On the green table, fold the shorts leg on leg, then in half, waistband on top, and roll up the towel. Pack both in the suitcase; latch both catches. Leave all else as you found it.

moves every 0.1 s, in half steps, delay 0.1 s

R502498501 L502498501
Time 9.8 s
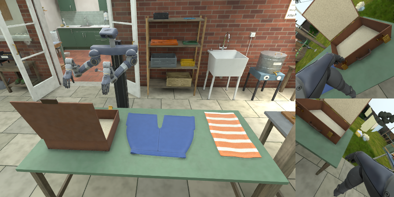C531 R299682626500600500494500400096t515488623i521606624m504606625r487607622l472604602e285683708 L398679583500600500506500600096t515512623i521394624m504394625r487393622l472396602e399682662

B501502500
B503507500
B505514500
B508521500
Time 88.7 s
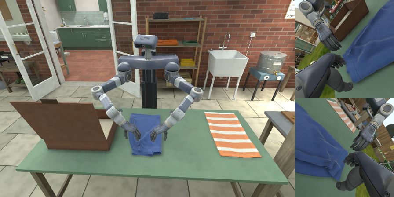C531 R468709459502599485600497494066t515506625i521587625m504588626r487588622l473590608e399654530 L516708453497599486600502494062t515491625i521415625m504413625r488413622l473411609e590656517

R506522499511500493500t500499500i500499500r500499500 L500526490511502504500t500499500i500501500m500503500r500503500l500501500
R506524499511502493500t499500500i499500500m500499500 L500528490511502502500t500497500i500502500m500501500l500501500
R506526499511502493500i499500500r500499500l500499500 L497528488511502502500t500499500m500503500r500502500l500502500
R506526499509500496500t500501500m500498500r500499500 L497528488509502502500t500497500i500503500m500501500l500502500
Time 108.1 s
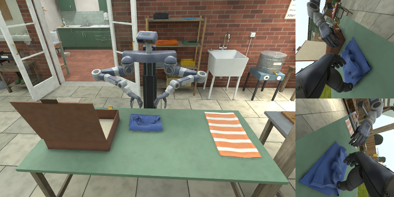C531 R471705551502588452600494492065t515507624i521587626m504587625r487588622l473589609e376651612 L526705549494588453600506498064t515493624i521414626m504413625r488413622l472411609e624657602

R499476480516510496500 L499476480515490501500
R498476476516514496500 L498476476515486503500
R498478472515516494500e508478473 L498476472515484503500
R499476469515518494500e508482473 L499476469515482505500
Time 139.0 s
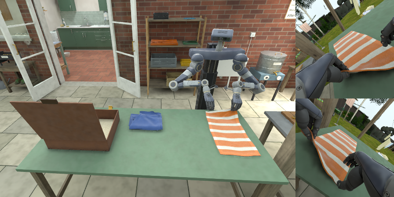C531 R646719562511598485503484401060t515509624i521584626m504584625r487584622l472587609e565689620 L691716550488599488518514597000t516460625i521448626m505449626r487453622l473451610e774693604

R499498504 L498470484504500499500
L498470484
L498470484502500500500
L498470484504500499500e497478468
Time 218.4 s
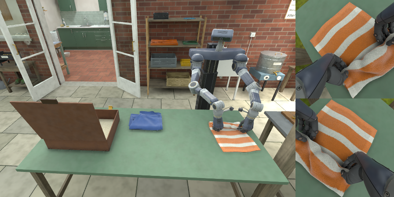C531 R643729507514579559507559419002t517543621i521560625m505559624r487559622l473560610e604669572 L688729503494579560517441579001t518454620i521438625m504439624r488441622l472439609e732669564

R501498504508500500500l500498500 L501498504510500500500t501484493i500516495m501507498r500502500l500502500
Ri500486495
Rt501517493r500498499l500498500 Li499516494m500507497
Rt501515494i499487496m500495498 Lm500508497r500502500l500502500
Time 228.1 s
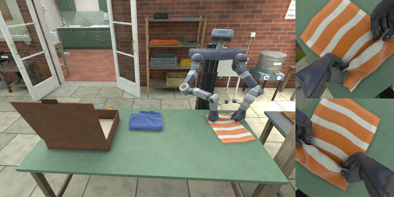C531 R645728537515574566507566425001t517543622i521560626m504558625r487553622l472554610e587680585 L690728538495574567517434573000t517454622i521439626m503443625r488449622l473447609e753685577

L499498502500498500500
R499500504498496500500 L498498509500496500500
R498500509498492500500 L497498515498492500500t502478489
R498500511498490500500 L500500516498490500500
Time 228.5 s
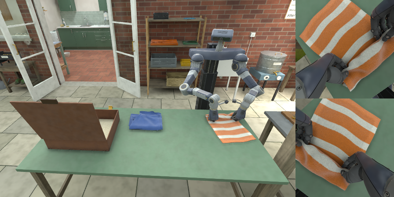C531 R645728537514574566509565425001t517543622i521560626m504558625r487553622l472554610e586680585 L690728539493574567515434574000t517454622i521439626m503443625r488449622l473447609e753685578

R498500511498492500500 L499500515498492500500
R498500511498492500500 L497500515498492499500
R498500509498490500500 L498500517498490499500
R498500509498490500500 L498498517498490500500
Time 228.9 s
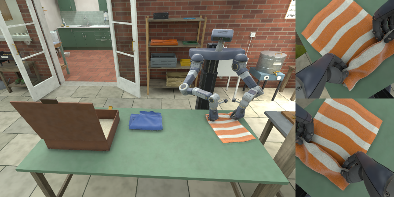C531 R644728539509575565513564424001t517543622i520560626m504558625r487553622l472554610e586681586 L689728542488575565510436576000t517454622i521439626m503442625r488449622l473447609e754688580

R498498511498492500500t502521490i500483494m500492496 L499498515498492500500
R498500509498496499500t501515494i500487495m500494497 L501500512498496500500t501485493i499517494m501507497r500499500l500499500
R497502507498498499500t500512495i500488496m500495498e493498504 L502502508t499500499i500508497m501502499r499495500l500495500
R499502504502500500500t499508497i499491497m501496498r501501499l500502500 L501502506502500500500t498510502i500503499m501499500r500493500l499492500
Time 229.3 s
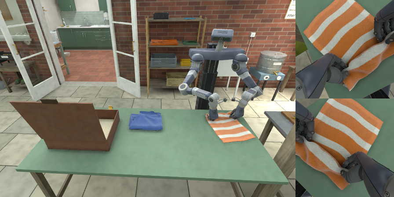C531 R643728540506576564517563424001t517542622i522560626m503558625r487553622l472554610e585681587 L689728544485576563507437577000t517454622i521439626m503442625r488448622l473446609e756690583

R499502504506500501500t498498500i499497498m501501499r500505499l500505500 L501502504504500499500t498513503i500501499m501497500r500492500l500494500
R499502504506500501500t498491502i499501500m501504500r501507499l500507500 L501502504506500501500t497514503i500499499m501495500r500493500l500493500
R499502504506500501500t498490502m500504500r500508500 L499502504508500500500t498511501i500497499r500495500l500495500
R499498506t498487501i500505500m500507500r500508500l500509500 L499500506t500506500i500495500m500495500r500495500l500494500
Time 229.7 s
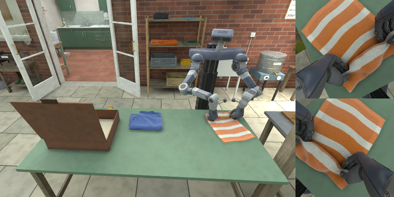C531 R643729541506574567517566427008t516537624i521560625m504559625r488558621l472559610e585680586 L689729545485573566507434575014t515468625i521440625m504440625r488439622l472438609e755690583

R500496508500500500500t499492501r500505500l500506500 L500496508498500500500t500502499m500495500
R500496508496500501500t500493500i500509499m500510500r500506500l501507500 L500496508t501502500i500495501m500491501r500494500l500495500
R500496508t500498500m500508501l500504500 L502496508496500501500t500502500i500496500m500491501l500496500
R499496506498500499500t500496500i500510500m500511501r500506500l500507500 L502496508496500499500t500505500i500494500m500489501r500494500l500494500
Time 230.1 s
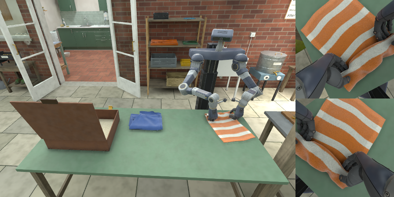C531 R643728542505574567517565426025t515526625i521566625m504566624r488566621l473567610e584680587 L689728546485574566507434575023t515473624i521434626m504434625r488434622l472432609e755691583

R497496507496500499500t500497500i500508500m500510501 L500496508t500503500i500497500r500497500l500497500
R497496507t500494500i500510500m500512501r500506500l500507500 L500496508498500500500t500506500i500494500m500489500r500495500l500494500
R500498508496500501500m499510501 L500496508496500501500i500496500l500496500
R500498508496500499500t500494500i500509500m499511500r500506500l500506500 L501496506496500499500t500506500i500494500m500489500r500494500l500494500
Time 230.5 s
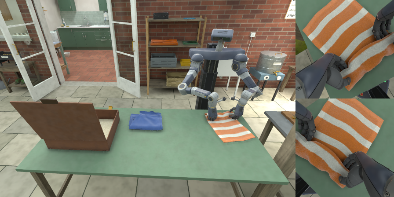C531 R643727544506576565517563425038t515522625i521576625m504575625r488572621l472575610e583681588 L689727547485576564506436577036t515478624i521428625m504425625r488428622l472426609e756691585

R498498509494500499500t500495500i500508500m499511500r500505500l500505500 L501498506494500499500m499492500
R498498509487500499500t500493500i500509500m500512500r500506500l500506500 L500498510490500500500t500506500i500494500m499490500r500494500l500494500
R498498511484500500500i500508500m500511500r500505500 L499498513484500500500i500496500e513504513
R497500515479500499500t501493500i500509500m500511500r500506500l500506499 L499498515481500498500t500506500i500494500m500490500r500494500l501495500
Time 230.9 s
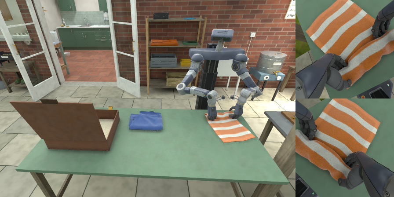C531 R642726545506581559518557420053t514515625i521584625m504583624r488579621l472581610e581683591 L689727549485580558506442581049t515484624i521422625m504418624r488422622l472420609e758692587

R498500517477500499500t501494500i500506500m500510500r500505500l500505499 L501500514479500499500l500496500
R498500517479500499500t500493500i500507500m500511500r500506500l501504500 L501500512479500499500t501506500i500494500m500491500r500494500l501497500
R497502515479500499500m500508501e481514535 L501502512479500499500i500495500m500493501l500498500
R499506513475500498500i500502500e481516541 L501506512475502498500i500496500m500496501l500497500
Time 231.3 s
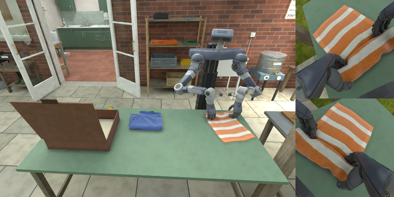C531 R642727548507589545518543412069t515508625i521592625m504592624r487586621l472587609e576686598 L689727551486588545505456590061t515490624i521416625m504410624r488416622l473415609e761695591

R498508511470500497500t500499500i500496501m500499501l500502500 L501508512470500497500t500501500m500499501r500499500l500498500
R500510510469500497500i500494501m500496501 L500508510469500497500m500500501r500501500
R500510510469500499500t500501500i500494501m500495501 L500510510469500497500m500501501r500501500
R500510508471500499500t501500500i500499500m500500501r500498500l500498500 L500510508469500497500m500502501e513514536
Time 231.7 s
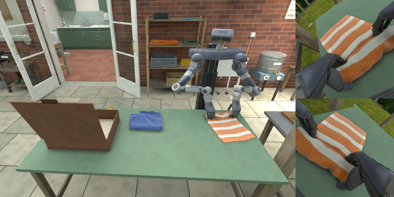C531 R642729549509597523519521404069t515506625i521590626m504591625r487587621l472590609e573691609 L689729552488597523505477597065t515492624i521414625m504410625r488414622l473412609e763698599

R500510508470500497500t500506500i500498500m500499500 L500510508469500497500t500499500i500502500m500502500l500501500e514510536
R500512508469500499500t500501500i500498500m500498500r500500501l500500499 L500510508469500497500t500495500m500500499r500503500l500503500e515510538
R500510508471500499500t500505500r500497500l500498500 L500508508471500499500t500489499i500506500m500502499l500503500
R501506506483500498500t500498500m500498500r500501500l500502500 L499506504482500500500t501484499i500508500m500504500r500503500l500503500
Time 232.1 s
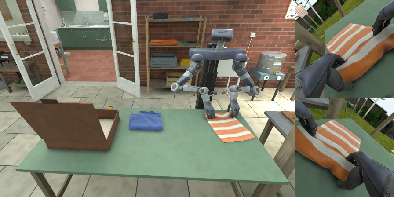C531 R642731549510599500519498402063t515509625i521587626m504588625r487586622l473588609e572698623 L689731553490600499505502600061t515489624i521415625m504413625r488416622l473415609e766701607

R500502502m500498500l500500501 L499502502t500489499m500504500r500503500l500503500
Rl500501500 Li500505500m500504500r500505500l500505500
Lt499499500i500504500m500504500r500507500l500506500
Rl500501500 Lt500501500l500505500
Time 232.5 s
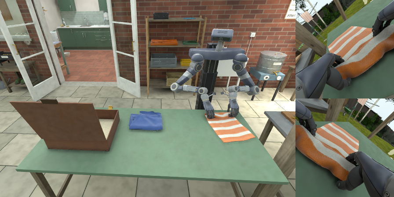C531 R642731549511599495519493402063t515508625i521586626m504586625r487586622l472588609e573699628 L689731553490599493505507600044t516478624i521421625m504416625r488420622l473418609e767702610

Rt500499500l499504499 Lm500503500r500504500l500504500
Lr500503500
L500502502t500501501
Ll500501500
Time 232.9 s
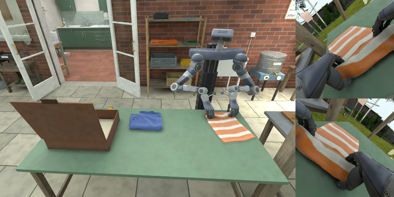C531 R642731549511599495519493402064t515507625i521586626m504586625r487587622l472589609e573699628 L689731553490599494505507600042t516479624i521423626m504420625r488426622l473424609e767702610

Lr500501500
Rl500499500 Lm500501500r500501500l500501500
Lr500502500l500501500
Rt500503500i500498500m500497500r500498500l500498500
R500500500498500500500t500507500i500497500m500498500r500495500l500495500 L500500500t499502500i499500500r500499500l500499500
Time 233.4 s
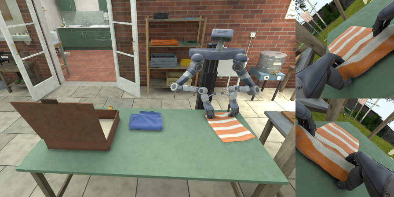C531 R642731549511599495519493402064t515507625i521586626m504586625r487587622l472589609e573699628 L689732553490599494505507600043t516480625i521423626m504420625r488427622l472425609e767702610

R501500498t501518499i500491500m500495500 L501500498t499503500i500499500r500495500l500496500
R503500497498500500500t502529495i500485499m500492499r500495500l500495500 L501500498498500499500t499506500i500497500m500499500r500492500l500492500
R503500495t502530493i500483498m500489499r500494500l500495500 L501500496t500503500i500499500m500501500r500495500l500495500
R501500496498500499500i500485497m500488498r500490500l500491500 L499500496498500500500t500503500
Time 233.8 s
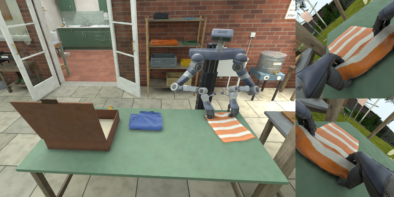C531 R642731549511599494519492402042t516523624i521578626m504581625r487582622l472583609e573699628 L689731552491599493505507600046t515483625i521422625m504421625r488423622l472422610e767702610

R501500498496500499500t500507498i500491498m500491499r500490500l500490500 L500500498t500498500i500503500m500503500r500503500l500502500
R501500498t499497502i500497500m500496500r500494500l500494500 L500500498496500501500t500493499m500501500r500505500l500505500
R501500496498500500500t498489504i500501501m500500501r500499500l500499500 L501502496t501484498i500506499m500502500
R501500496498500500500t498483504i500505501m500503501r500502500l500502500 L501502494496500499500t502475495i500511498m500505499r500504500l500504500
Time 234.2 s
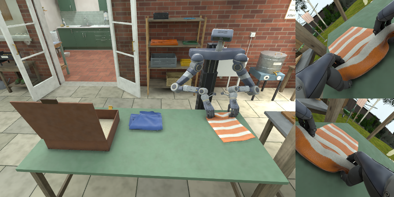C531 R642732547511599492519490402016t517538620i521568624m504570624r487571622l472573609e573700628 L689731551490599492505509600046t515484625i521423626m504423625r488423622l472421609e767702610

R501500496496500499500t499487503i500502501m500500501r500499500l501500500 L499500494t503470491i500515497m500508498r500503500l500503500
R501498496t499492502r500499500 L499500496496500501500t502476492i500514497m500509498r500505500l500505500
R501498498498500500500t500501501i500498501r500497500l500497500 L500498498496500501500i500511498m500508499r500506500l500506500
R501500498496500501500t500505500i500498500r500495500l500495500 L501498498496500499500t501489497m500506500r500506500l500506500
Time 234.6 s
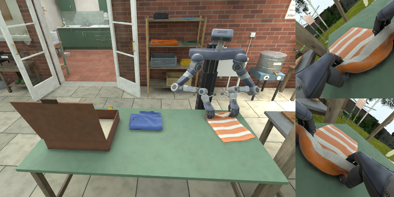C531 R642731546511599490519488403032t515524624i521571625m504571625r488571622l473574609e574700628 L689732550491599489505511599013t517460619i521433624m504430623r488428622l472426609e767702610

R501502496t501517496i500492498m500497499r500495500l500494500 L501500496t501487495i499512497m500506499r500505500l500505500
R501502496498500499500t502527491i499486496m500493498r500495500l500495500 L501500496498500500500i499513497m500506499r500504500l500504500
R503500495t503529489i499485496m500491498 L499498496498500500500t501486494i499514496r500504500l500504500
R501496496506500501500i499488496r500497500l500497500 L501498494506500501500t501485494m500506499
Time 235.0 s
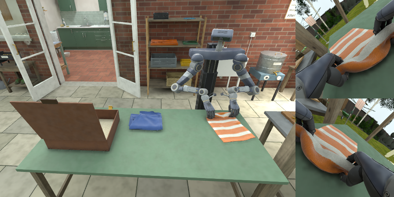C531 R642732545511599489519487403020t516532623i521566625m504569625r488567622l472568609e574700628 L689732549491599487505513599011t517459620i521434624m504433624r488434622l472432610e767702610

R501494494519500502500i500488496m500494499r500497500e495484452 L501496494519500502500t501484494i500515496r500503500
R500496492523500503500t502518492i500486496m500494498r500497500l500497500 L500496492523500501500t501482492m500506498
R502496491525500502500t502519492m500493498r500497500 L500496492525500500500t501481492i500516495m500507498r500502499l500502500
R503496493531500501500i499486496l500497500 L501496494530500503500t501479491i499516495m500507498r500503499
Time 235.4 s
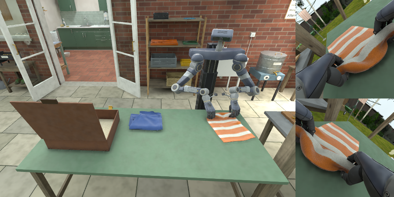C531 R643731544510599499519497402009t516540621i521563624m504564624r487563622l472565609e574698620 L689731547490600498505502600010t517460621i521435625m504435624r488437622l472436610e765701606

R501494494535500502500t502521491i499486496r500498500 L501496494536500504500
R502494491536500504500i499485495m500493498r500498500l500498500 L502496491537500502500i499516495m500507498l501501500e488476449
R502496491536500504500t503522490r500498500l500498500 L500496492535500502500t502477489r500502500l501502500e489474451
R501498496523500501500r500498500 L499496496523500503500r500502500
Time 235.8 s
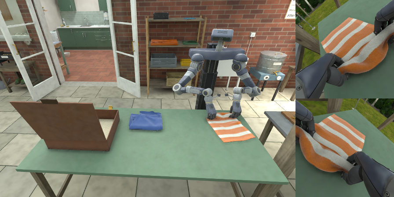C531 R643730543509597521519519404008t516539622i520562624m504563624r487561622l472562609e575691606 L689730546489597520505480598010t517461622i521437625m504437624r488439622l472438609e762698597

Rt503522491i500487496m501494499r500498500 L500498500t502477490
Rt502521491
Rt502520491i500488496l500499500 Lt502478491
Rt502519492i500488496r500498500 Lt501479491i500514496r500502500l500501500
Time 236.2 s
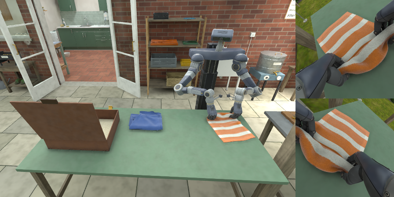C531 R643730542508593535519533407008t516538623i520561625m504561624r487558622l472560609e577689601 L689730546487593533505467594009t517462623i521438625m504438624r487440622l473439609e761696593

Rt502518493i500489497m500495499l500499500 Li500513496m501505499
R500498500t502524489i500486495m500494498 Lt502475489i499515495m501506498
R502496501t502526488i499485495m500493498 L499498502t502474488i499516495m501507498
R503494503i499485495l500499500 L497494503m500507498
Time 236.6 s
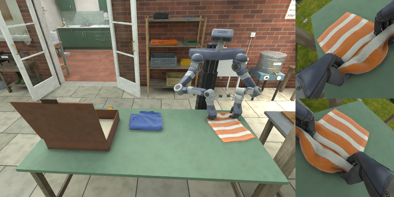C531 R643730542508594534519532407008t516537623i521560625m504561624r487557622l472559609e577689601 L689730546487593533505467594009t517463623i521438625m504438624r487441622l473440609e761696594

R500494502t503527488 L499492502t502474488
R500492502i500484494m500493497r500499499 L500492502t502473488i499516494m500507498r500502500l500501500
R500490502m500492497r500498499l501499500 L500490502i499517494
R500486502498500500500t503528487 L499486502498500500500
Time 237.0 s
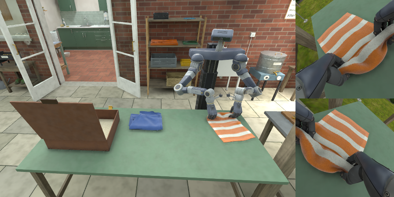C531 R643729542508594534519532407008t516538623i521560625m504561624r487557622l472558609e577689601 L689729546488594533505467594009t517463623i521438625m504439624r487442622l473440609e761696593

R500484502496500501500 L499484502494500499500t502472487m500508497r500502499l500501500
R501480504492500500500l500499500 L500482502492500500500
R499478504489500498500e491494504 L501478504492500500500
R499476504489500498500 L501474504489500498500
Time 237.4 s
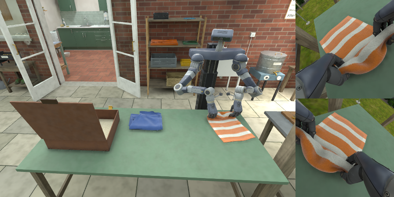C531 R643725542508595531519529406007t516538623i522560625m504560624r487556622l473557609e576688601 L688726546488595529505471596009t517462623i522438625m504439624r487443622l473442609e761695593

R501472504487500499500 L500472502487500499500
R500474502488500501500 L500476502487500499500
L500486502
R500496502
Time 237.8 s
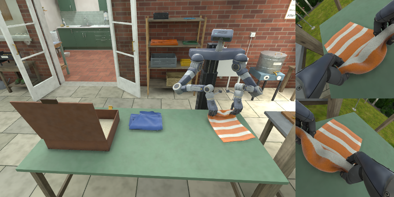C531 R643720542509597522519520404007t517539623i522561625m504561625r487556622l472557609e574687602 L688720546488597521505480598008t517462623i522437626m503439625r487443622l473442609e762695592

Ri498483494 Li498519493l500501500
hold
hold
Ri500482493m501491497r500498500
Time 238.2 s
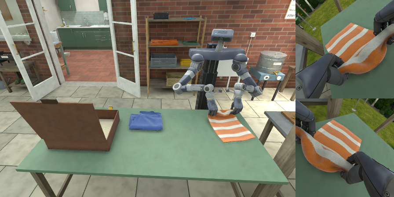C531 R643720542508597522519520404007t516539623i520561626m504561625r487556622l472557609e574687602 L688720545489597520505480598008t516461623i520437626m503439625r487443622l473443609e762694592

hold
hold
R501502496512500499500 L501502496511500502500
R501502487525500500500 L501502487525500502500
R502502481531500503500 L502504483531500501500e488476466
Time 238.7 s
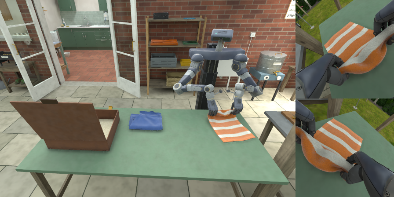C531 R643720541508596528519526405007t516538623i521561625m504560625r487556622l472557609e574687601 L689720545488596526505474596008t516462623i520438626m503439625r487443622l473443609e762694591

R502504481531500503500l500499500 L502504481531500501500r500502500e488476466
R502506483529500501500 L502504483530500503500e485482471
R503506485527500502500 L503506485528500504500e484484475
R503506485525500502500 L503508485525498502500
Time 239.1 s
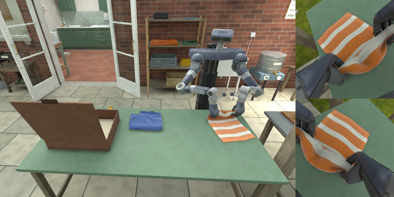C531 R644721538507587549519548414007t516537624i521560625m504560625r487555622l472556609e580681591 L689721541486587548506452588008t516463624i520439625m503440624r487444622l473443609e759690584

R502510483525500502500t502529486 L502510483525498500500t503471486
R502512481525500502500m500492497 L502510481525500500500m501507498
R500512482523500501500 L502512481523500503500
R501514485519500502500 L503514485519500502500
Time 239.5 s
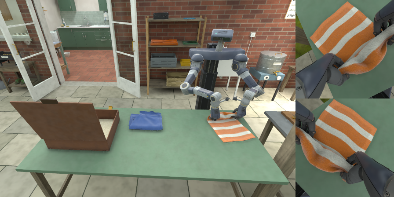C531 R644723534505575565518564425007t516537624i521559625m504559624r487555622l472556609e587677582 L689723538485576564506436577008t516463624i520439625m504441624r487444622l473443609e754686579

R501512487515500503500 L502514489515500501500t503470486
R502510491511500502500 L500512492511500502500
R501512496506502501500 L503510493508500500500
R500512498504500501500 L501510496506500499500
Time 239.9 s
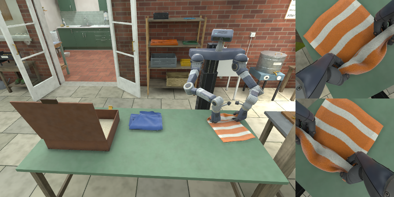C531 R644726531505568573517572432007t516537624i521559625m504559624r487555622l472556609e594674578 L689726535484568572507428569008t516464624i520440625m504441624r487444622l473443609e751684576

R500510498504500499500 L500510498
R500506500502500500500 L500506500502500501500l500501500
hold
L501500504500500500500
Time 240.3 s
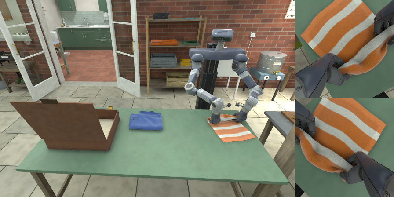C531 R644728531505566575517573434007t516537624i521559625m504559624r487555622l472556609e596675577 L690728534484566574507427567008t516464624i520440625m504441624r487444622l472443609e749684575

hold
hold
hold
R502496500490500500500t502527488i499485495m501493498 L498496499489500498500t502472487i500515495
R503494497481500498500t502525490i499487496m500494498 L497494497481500498500t502474489i501514495m500505498
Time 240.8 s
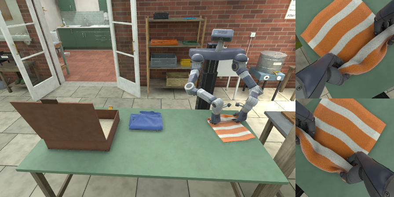C531 R644728531505567575517573434007t516537624i521559625m504559624r487555622l472556609e596675577 L690728534484566573507427568008t516464624i520440625m504441624r487444622l472444609e749684575

R501494496483500498500t501518493i499490497m500495499r500501500l500502500e481500508 L499494496484500500500t501480492i501511497m500504499r501500500l500498500
R501496494487500499500t499505498i499498499m500500499r500505500l500506500 L501496494487500499500t500494498i501503499m500499500r500495500l500494500
R500496492492500500500t499496500i500503500m500503500r500508500 L500498492491500498500t498504500i500499500m500497501r500493500
R503496493492500500500t499495500l500507500 L500496492492500500500t498505500i500498500r500493500l500494500
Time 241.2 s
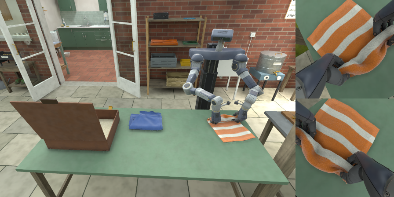C531 R645727529506575566518565426008t516536624i521559625m504559625r487555622l472557609e592675579 L689727533485574565506435576009t517464624i521439625m504440625r488444622l472443609e751685577

R503494493490500500500t499492500i500505500m500505500r500507500l500507500 L501494494492500500500t498507500i500496500m500495500r500494500l500493500
R501496494489500498500t499494500i500504500r500504500 L501496494490500500500
R501496494487500499500t499493500i500505500m501505500r500504500l500505500 L501496494485500499500t498506500i499495500m500495500r500496500l500495500
R502494491483500498500t500496500m500504500r500504500l500504500 L500496492481500498500t499504500i500497500r500497500l500496500e511498504
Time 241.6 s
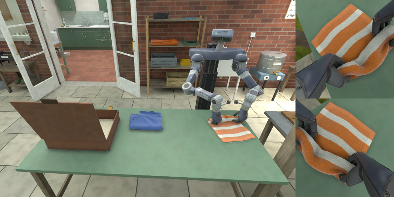C531 R645727527506580560518558421022t515528624i521565625m504565625r487565622l472566609e591676580 L689727530486579559506441581022t515472625i521435625m504435625r487435622l472433609e752685577

R502496491481500498500t500498500l500504500 L500496492481500498500t500502500r500497500
R500496492479502499500t500498500i500503500m500503500r500504500l500504500 L502494491481500498500t501502500i500498500m500497500r500496500l500496500
R502496491479500499500 L500496492481500498500i500498500m500498500
R500494492481500498500t500497500i500503500m500503500r500503500l500503500 L500494492479500499500t500503500i500497500m500497500r500497500l500496500
